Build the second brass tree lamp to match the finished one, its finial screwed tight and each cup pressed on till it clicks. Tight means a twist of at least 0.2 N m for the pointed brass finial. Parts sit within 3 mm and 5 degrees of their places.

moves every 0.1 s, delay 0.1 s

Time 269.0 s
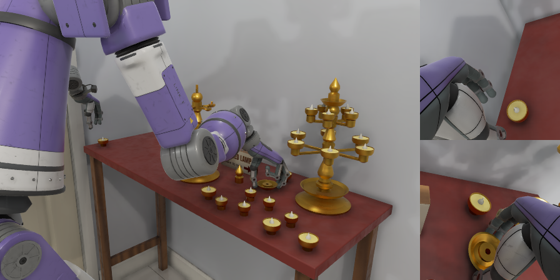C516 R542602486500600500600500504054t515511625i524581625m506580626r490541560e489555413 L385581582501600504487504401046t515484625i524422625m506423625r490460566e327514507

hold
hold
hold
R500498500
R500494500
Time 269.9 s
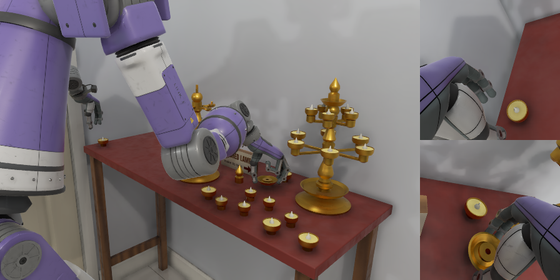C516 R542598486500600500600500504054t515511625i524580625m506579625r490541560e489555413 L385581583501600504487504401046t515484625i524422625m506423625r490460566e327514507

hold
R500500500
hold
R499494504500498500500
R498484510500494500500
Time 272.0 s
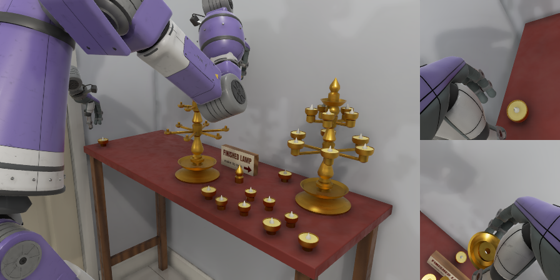C516 R515525517501600500558500581053t516511625i524581625m506579625r490541560e505531447 L385581583501600504487504401046t515484625i524422625m506423625r490460566e327514507

R452497485500483500500e520489487
R457507482500485501500e519493482
R469513485499489502500e517495482
R483514491499494501500e514496484
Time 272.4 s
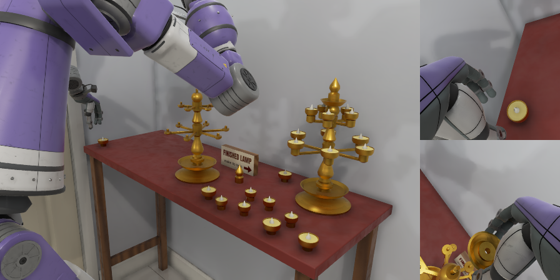C516 R495522512501600501536499593053t516512625i524581625m506579625r490541560e513527443 L385581583501600504487504401046t515484625i524422625m506423625r490460566e327514507

R493511496500497501500e509497489
Re504499494
hold
hold
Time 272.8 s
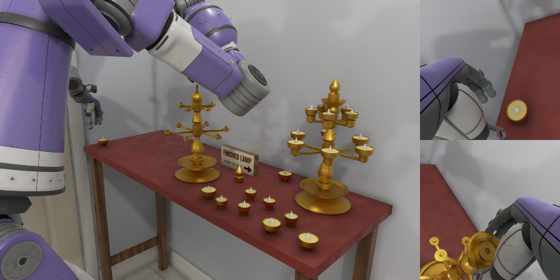C516 R490526509500600500530499596053t516512625i524581625m506579625r490541560e517525438 L385581582501600504487504401046t515484625i524422625m506423625r490460566e327514507

hold
R501504500500500503500e502500495
R501508499500500504500e505500491
R501509499e505500491
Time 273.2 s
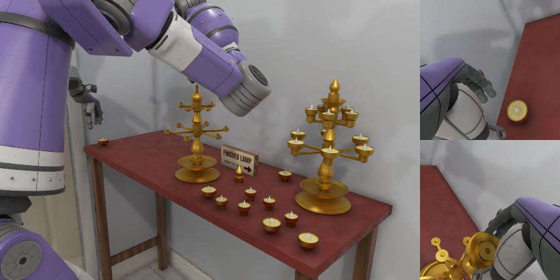C516 R490527509498600500530500595053t516512625i524581625m506579625r490541560e517525437 L385581583501600504487504401046t515484625i524422625m506423625r490460566e327514507

R500510500500500501500e504500492
R500510500e502501493
R500513500e500504493
R500512500
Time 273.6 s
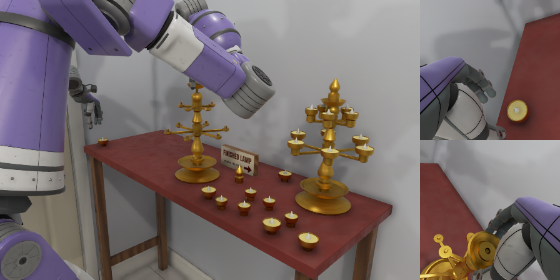C516 R490533509496600500530501596053t516512625i524581625m506579625r490541560e519526433 L385581583501600504487504401046t515484625i524422625m506423625r490460566e327514507

R500510500
R500505500
R500502500t499505500
hold
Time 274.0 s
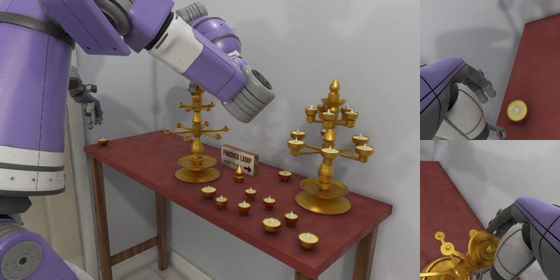C516 R490536509496600500530501595052t516512625i524580625m506579625r490541560e518527432 L385581582501600504487504401046t515484625i524422625m506423625r490460566e327514507

Ri500497500m500497500
Rt500503500m500498500
Rt500501500i500499500m500499500
Rt500499500i500501500m500501500
Rt500498500i500502500m500502500
Rt500498500i500503500m500503500
Rt500497500i500503500m500503500
Rt500494500i500506500m500507500r500500501
Rt500492500i500509500m500510500r500499503
Ri500507500r500499504
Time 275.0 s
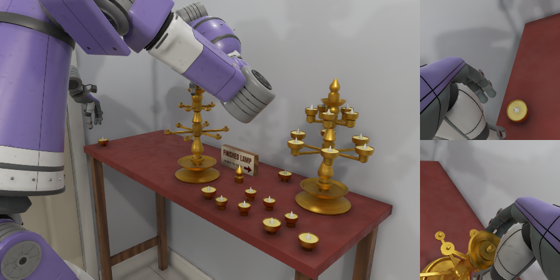C516 R490536509496600500530501595060t515508625i524584626m506583625r490541560e518528431 L385581582501600504487504401046t515484625i524422625m506423625r490460566e327514507

Rm500505500r500499504
Rr500500503
hold
Rr500500501
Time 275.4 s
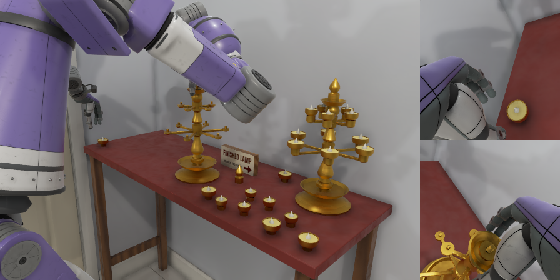C516 R490536509496600500530501596074t515502625i524591626m506591625r490540565e518528431 L385581582501600504487504401046t515484625i524422625m506423625r490460566e327514507

hold
R500499500
R501489499
R506480497
R520482490
R534493483500499499500
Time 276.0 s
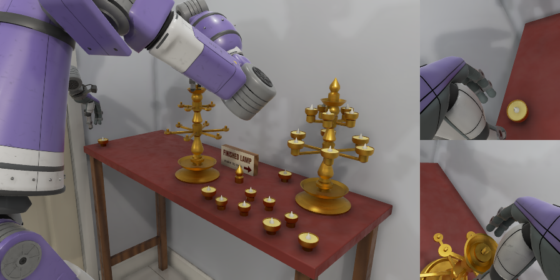C516 R491531509496600501530501596074t515502625i524591626m506591625r490540566e519526433 L385581583501600504487504401046t515484625i524422625m506423625r490460566e327514507

R539510480500498499500
R538525480500498499500
R534535483500498499500
R529542485
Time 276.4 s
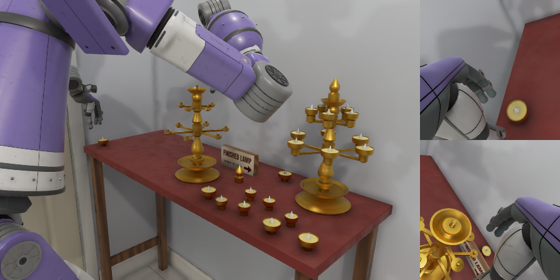C516 R506534501497600500527500596074t515502625i524591626m506591625r490540566e525525417 L385581582501600504487504401046t515484625i524422625m506423625r490460566e327514507

R525546487500498499500
R522546489500498499500
R519547490
R518549491500499499500
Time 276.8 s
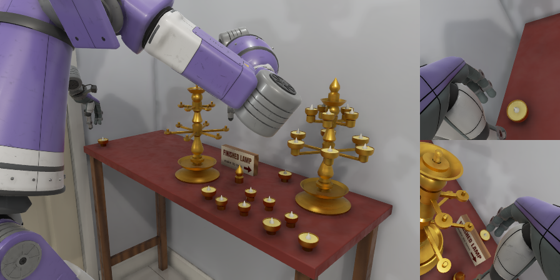C516 R518553495498600500525500597074t515502625i524591626m506591625r490540566e524527401 L385581582501600504487504401046t515484625i524422625m506423625r490460566e327514507

R516546492500498499500
R513541493501498499500
R510532495
R506521496
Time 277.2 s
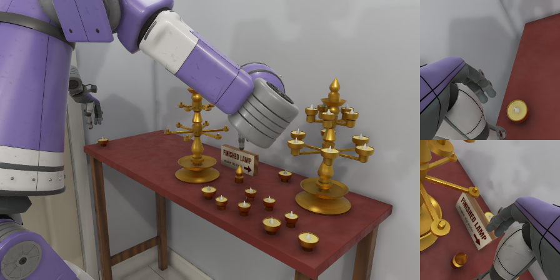C516 R525573492499600500522500598074t515502625i524591626m506591625r490540566e521530393 L385581582501600504487504401046t515484625i524422625m506423625r490460566e327514507

R503511498
hold
hold
hold
R496507505t500504500i500495500m500494500
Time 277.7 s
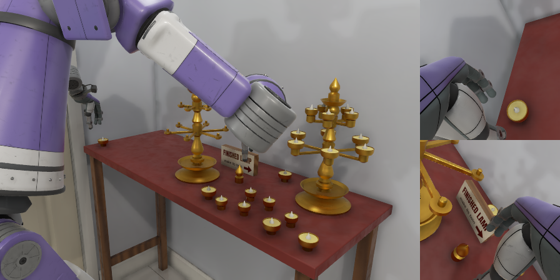C516 R526579491500600501522499598074t515502625i524591626m506591625r490540566e520531392 L385581583501600504487504401046t515484625i524422625m506423625r490460566e327514507

R492515510t500509500i500490500m500489500
R491519512t500510500i500489500m500488500
R492520511t500509500i500490500m500495500
R494522508t500508500i500495500m500495500
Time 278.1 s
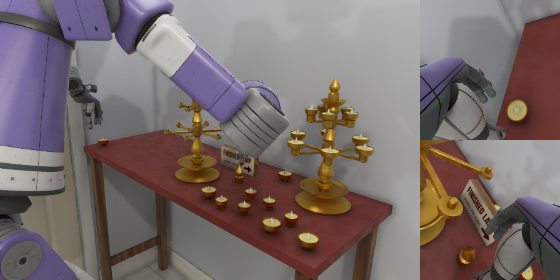C516 R524584494500600501522499598058t515509625i524582626m506582625r490540566e517535395 L385581583501600504487504401046t515484625i524422625m506423625r490460566e327514507

R496524504500499500500t500501500
R498525501t501512498i499493499m500490498r500500498
R500524500t500502500i500499500m500499500r500500501
R500521500t501510498i499495499m500496499r500500499
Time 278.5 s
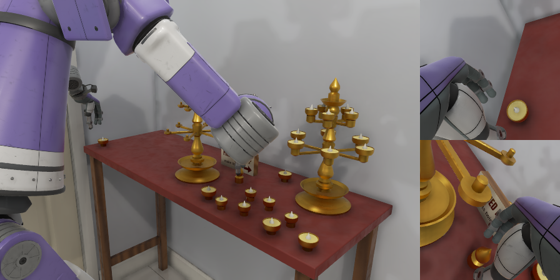C516 R522594496499600500521500598045t515516625i524576625m506576625r490540565e514539398 L385581582501600504487504401046t515484625i524422625m506423625r490460566e327514507

R500516500t500497500i500503500m500504501r500500501
R500509500t500497500
Rm500503501
hold
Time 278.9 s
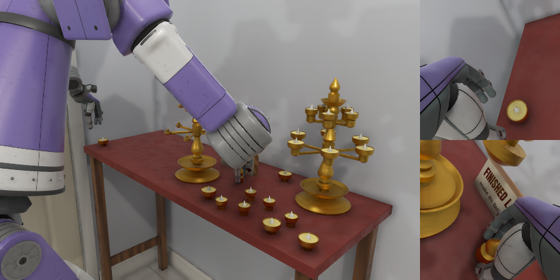C516 R522601496499600500521500598041t515520624i523575625m506576625r490540565e512541399 L385581582501600504487504401046t515484625i524422625m506423625r490460566e327514507

hold
R500500500t500505500i500496500m500495500
hold
Rt500505500i500496500m500495500
Rt500504500i500496500m500495500
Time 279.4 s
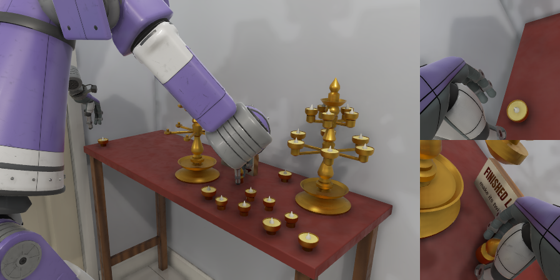C516 R522601496500600501521500598036t515522624i523573625m506572625r490540566e512541399 L385581582501600504487504401046t515484625i524422625m506423625r490460566e327514507

Rt500503500i500496500m500495500
Rt500503500i500496500m500494500
Rt500503500i500496500m500494500
Rt500504500i500496500m500494500
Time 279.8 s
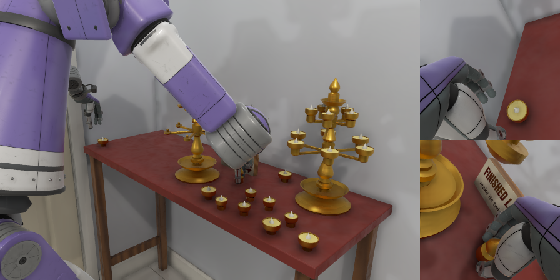C516 R522601496500600501521500598028t515525624i523569625m506567626r490540566e512541399 L385581582501600504487504401046t515484625i524422625m506423625r490460566e327514507

Ri500496500m500494500
Rt500504500i500496500m500500499
Rt500499500i500496500
Ri500496500
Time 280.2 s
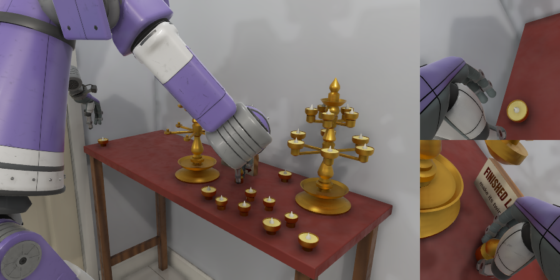C516 R522601496500600501521500598022t515527625i523564625m507563626r490540566e512541399 L385581583501600504487504401046t515484625i524422625m506423625r490460566e327514507

Rt500507498i500498499m500494498
Rt501520495i499494498m499489497r500501498
Rt502521494i499493497r500500497
Rt502521493i499492497m499490496
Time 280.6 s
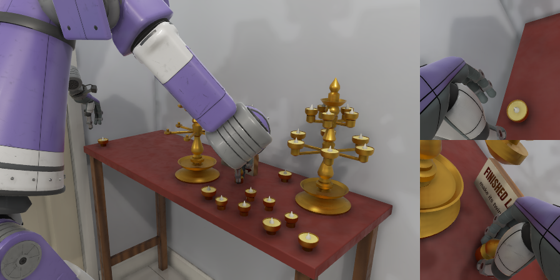C516 R522601496500600501521500598019t515528624i524563625m506562625r490540565e512541399 L385581582501600504487504401046t515484625i524422625m506423625r490460566e327514507

Rt502521493i499490497m500490496r500500497
Rt502521493i498490497r500500497
R500498500t502522493m500489496
R500495500i498489496m499489495r500501497
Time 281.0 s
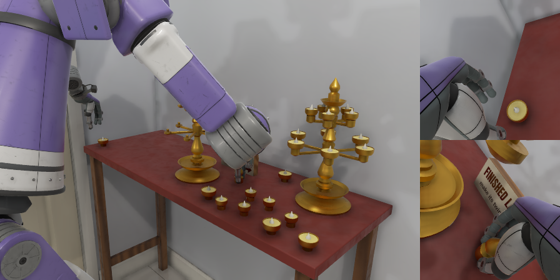C516 R522601496500600501521500598018t516529624i524563625m506561625r490541561e512541399 L385581582501600504487504401046t515484625i524422625m506423625r490460566e327514507

R500491500t502523492m499488495
R500487500r500501497
R500487500t502524491i498488496
Rt502527490i498487496m500487494r500501498
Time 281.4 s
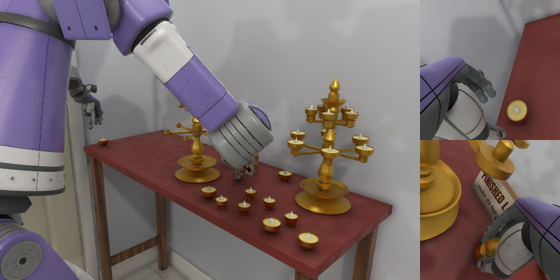C516 R522598496500600501521499598017t516530624i524563625m505561625r490542558e512540398 L385581583501600504487504401046t515484625i524422625m506423625r490460566e327514507

Rt502529488i498486495m500486493
Ri498485495r500501499
hold
R500493501500499500500t502528489
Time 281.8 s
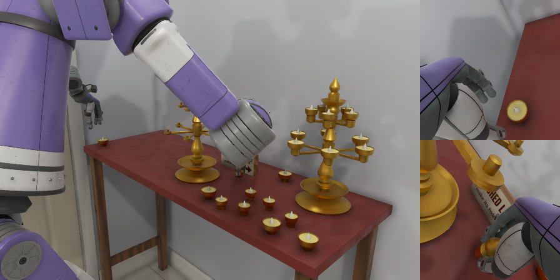C516 R522596496500600501521500598017t516530624i524563625m506561625r490543556e513539398 L385581583501600504487504401046t515484625i524422625m506423625r490460566e327514507

R499482501500496500500
R499469500500492500500
R499458500500489500500
R498451501500488500500
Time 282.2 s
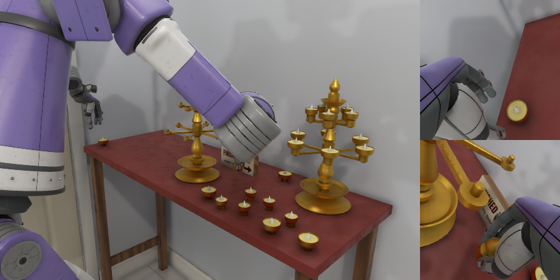C516 R522589496500600501515499599017t516530624i524563625m506561625r490543556e516536398 L385581583501600504487504401046t515484625i524422625m506423625r490460566e327514507

R497446502500487500500
R496447502499486500500
R496447502499486501500
R494446503500487501500
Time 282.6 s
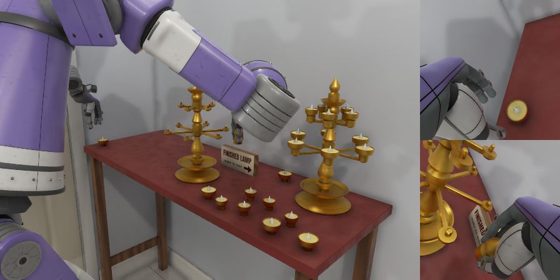C516 R521567497500600500496500600017t516530624i524563625m506561625r490543556e524527399 L385581583501600504487504401046t515484625i524422625m506423625r490460566e327514507

R492447503500487500500
R490447504500486500500
R488447505500486501500
R484449508500486501500
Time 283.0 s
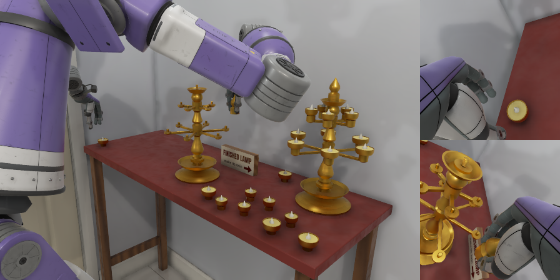C516 R517542498500600500474500596017t516530624i524563625m506561625r490543556e529518407 L385581582501600504487504401046t515484625i524422625m506423625r490460566e327514507

R477452510500486500500
R469461513499486500500
R461471516499485500500
R458485517500485501500
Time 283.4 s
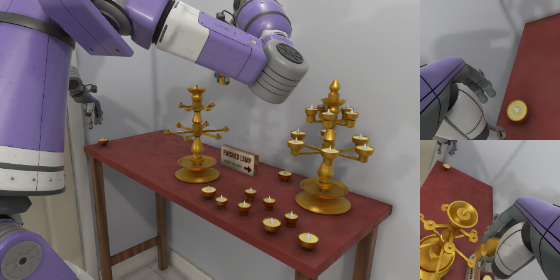C516 R508525502500600500457500590017t516530624i524563625m506561625r490543556e530514419 L385581582501600504487504401046t515484625i524422625m506423625r490460566e327514507

R462500516500488501500
R470508512500491500500
R483511507500495500500
R493509503
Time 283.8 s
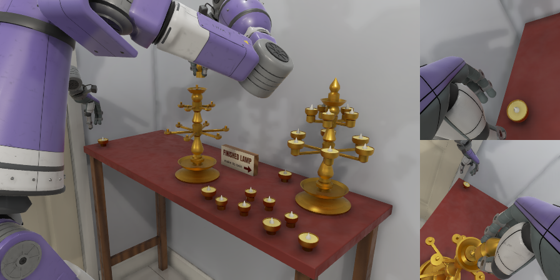C516 R492523509500600500440500580017t516530624i524563625m506561625r490543556e526514432 L385581583501600504487504401046t515484625i524422625m506423625r490460566e327514507

hold
R499500500
R500499500501500500500
hold
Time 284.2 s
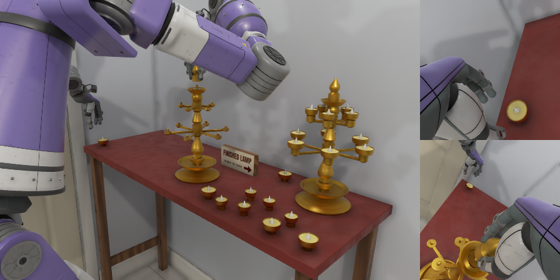C516 R490525509500600500439500579017t516530624i524563625m506561625r490543556e525516432 L385581582501600504487504401046t515484625i524422625m506423625r490460566e327514507

hold
R500503500
R501506500501500500500i497485494m499485492
R501507500
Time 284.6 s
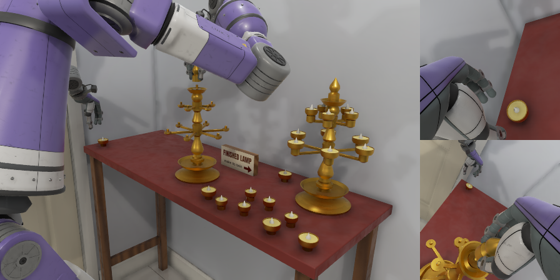C516 R490526509500600500439499579017t516530624i524563625m506561625r490543556e525516432 L385581583501600504487504401046t515484625i524422625m506423625r490460566e327514507

R500507500
R500507500
R500506500
hold
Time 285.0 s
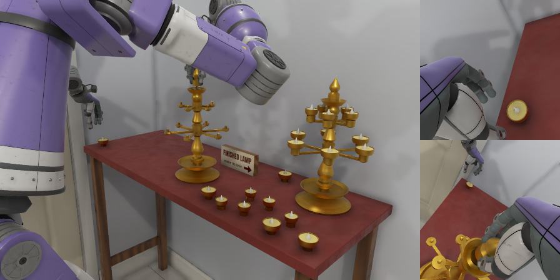C516 R490529510500600501439499579017t516530624i523563625m505560625r490543556e525518430 L385581582501600504487504401046t515484625i524422625m506423625r490460566e327514507

R500501500
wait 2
Rt500523492i498488496m501488495
Rt499519494i498490497m501490496
Rt499517495i498491497m501491496
R500500500499500500500t498515495m500492496
R500500500499510500500t498514496i499492498m500492497
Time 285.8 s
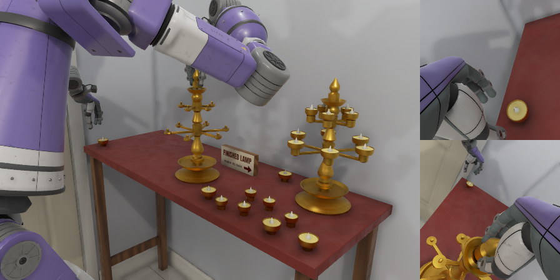C516 R490530510500600501439499579017t516529624i523563625m506561625r490543556e525518430 L385581582501600504487504401046t515484625i524422625m506423625r490460566e327514507

R500500499499528500500t498513496m500493497
R500500499500542500500i499493498
R500500499500546500500t501513497m500493497
R500500500500547500500t502512497i499494498
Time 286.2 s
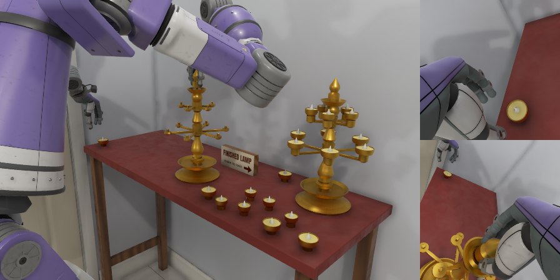C516 R490530509500600500470500596018t513529624i523563625m506561625r490543556e525519428 L385581582501600504487504401046t515484625i524422625m506423625r490460566e327514507

R500500500500547500500
R500500500500547500500t503512497e491496525
R499500500500547500500e496482529
R499500500500537499500e499479525
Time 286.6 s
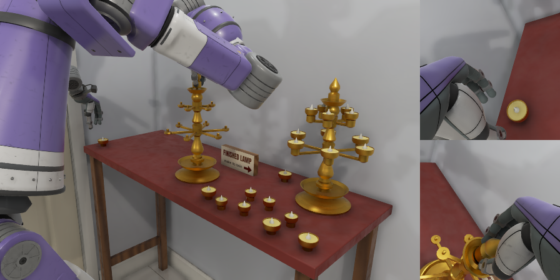C516 R490530509499600500538500592018t513529624i523562625m507561625r490543556e522520435 L385581582501600504487504401046t515484625i524422625m506423625r490460566e327514507

R499500500500519499500
hold
hold
Rt503509498i499496499m500495498
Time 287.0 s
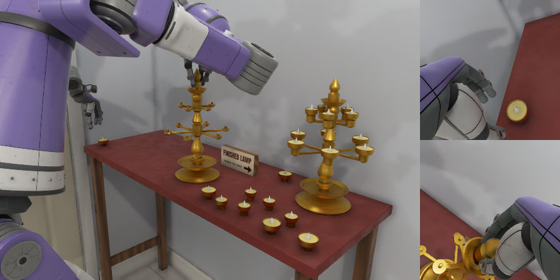C516 R490530509500600501567499574018t513529624i523562625m507561625r490543556e521515442 L385581582501600504487504401046t515484625i524422625m506423625r490460566e327514507

Rt501503499i500499499m500498499
Rt500499500i500501500m500501500
Rt500499500i500501500m500501500
Rt500498500i500502500m500502500
Rt500498500i500502500m500502500
Rt500498500i500502500m500502500
Ri500501500
R501500500500496500500m500502500r500500501e504496496
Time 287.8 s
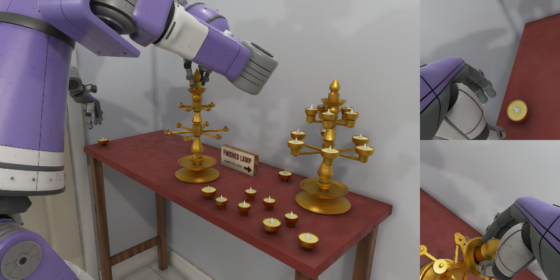C516 R490530509500600501567499574025t513525624i523566625m507565625r490543556e521514442 L385581582501600504487504401046t515484625i524422625m506423625r490460566e327514507

R501501500499478500500t501500500i500501500m500502500r500499505e517486480
R500501500499459500500t502501500r500497506
R501500499500449501500m500501500r500498507
R501500499500448501500i500501500r500499505
